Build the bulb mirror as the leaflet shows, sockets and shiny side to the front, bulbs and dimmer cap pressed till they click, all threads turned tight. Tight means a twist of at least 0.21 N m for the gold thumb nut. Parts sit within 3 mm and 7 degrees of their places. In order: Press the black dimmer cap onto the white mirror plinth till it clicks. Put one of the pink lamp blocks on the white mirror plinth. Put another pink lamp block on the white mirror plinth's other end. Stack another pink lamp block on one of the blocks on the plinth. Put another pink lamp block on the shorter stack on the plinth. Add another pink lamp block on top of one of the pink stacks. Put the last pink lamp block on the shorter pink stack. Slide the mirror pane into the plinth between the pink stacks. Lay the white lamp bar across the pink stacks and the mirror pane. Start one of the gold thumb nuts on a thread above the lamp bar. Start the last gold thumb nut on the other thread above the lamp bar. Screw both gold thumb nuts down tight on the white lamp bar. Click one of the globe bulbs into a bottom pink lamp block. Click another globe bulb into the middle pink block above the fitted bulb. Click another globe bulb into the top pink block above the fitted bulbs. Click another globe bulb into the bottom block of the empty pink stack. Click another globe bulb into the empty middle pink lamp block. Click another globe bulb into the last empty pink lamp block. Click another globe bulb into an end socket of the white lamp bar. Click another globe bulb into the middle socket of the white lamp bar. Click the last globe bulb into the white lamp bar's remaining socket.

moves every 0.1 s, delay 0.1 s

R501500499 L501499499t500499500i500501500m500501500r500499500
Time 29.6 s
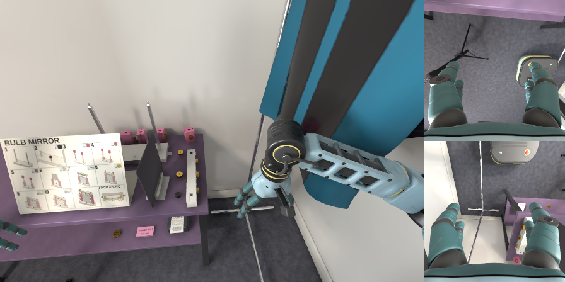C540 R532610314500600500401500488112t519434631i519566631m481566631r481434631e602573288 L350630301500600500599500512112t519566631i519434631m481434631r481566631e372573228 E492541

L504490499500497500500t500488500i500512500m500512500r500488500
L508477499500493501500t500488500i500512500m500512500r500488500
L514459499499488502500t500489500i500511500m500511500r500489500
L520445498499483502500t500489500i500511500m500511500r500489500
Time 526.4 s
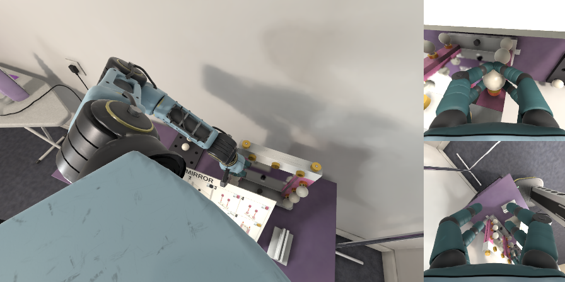C555 R618604244500600499415499447039t518473631i519528631m481527631r481473631e600562170 L523660326533594513412525540000t519504630i519492630m481480631r481520631e442572344 E552556

hold
Lm500516494
Li500515493
L499499499t499498498i500507496m500510497r500490497
L499499500t499513500i500491499m500500499r500500499e503497502
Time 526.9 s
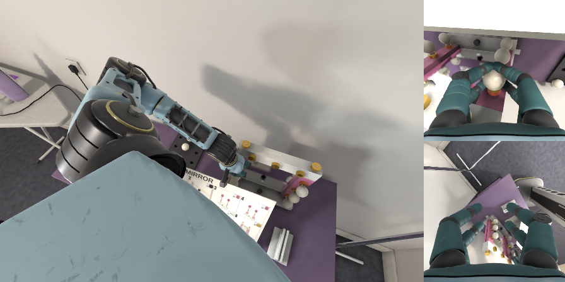C555 R618604243500600499415499447039t518473631i519528631m481527631r481473631e600561170 L522660326533593513412525540000t519504630i519492631m481480631r481520631e442572344 E552556

Lt499523500i500481500m500493500r500507500
Lt499524501i500479501m500492500r500508500
Lt500516501i500483501m500492501r500508501
Lt500505500i500493500m500497500r500504500
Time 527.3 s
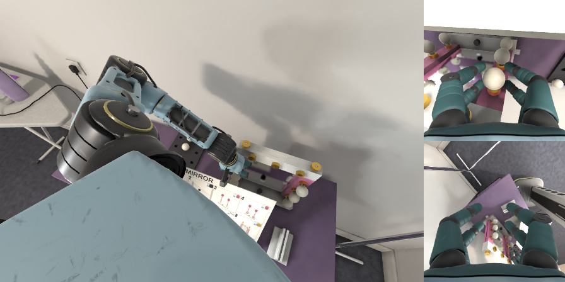C555 R618604243500600500415500447039t518473631i519528631m481527631r481473631e600562170 L522660326533594513412525540035t518526631i519476631m481474631r481526631e443571345 E552556

L500500499i500498500r500501500
Lt500499500
Lt500499500i500501500
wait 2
L495487498t500501500i500499500m500499500r500501500
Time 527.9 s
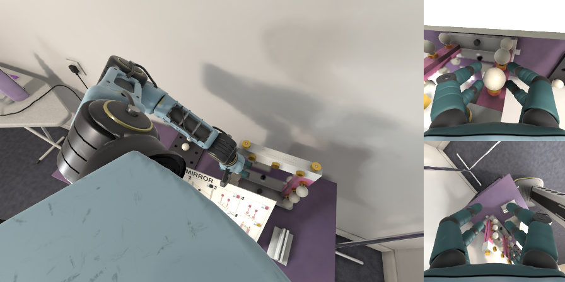C555 R618604243500600500415500447039t518473631i519528631m481527631r481473631e600562170 L523660326533594513412525540040t518528631i519472631m481472631r481528631e443571345 E552556

L489474497
L479466502
L470468510
L460481525500501500500
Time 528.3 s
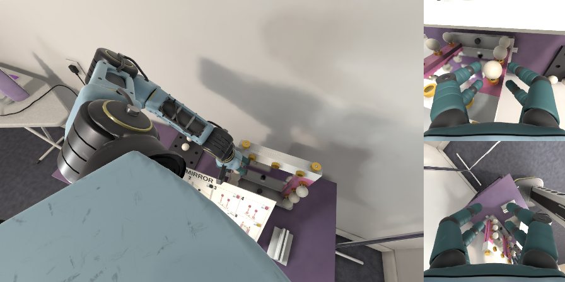C555 R618604243500600499415499447039t518473631i519528631m481527631r481473631e600562170 L519653326533594513412526540042t518529631i519471631m481471631r481529631e438567344 E552556

L452496538
L450512548501502499500
L451523552503503499500
L455530552504505499500
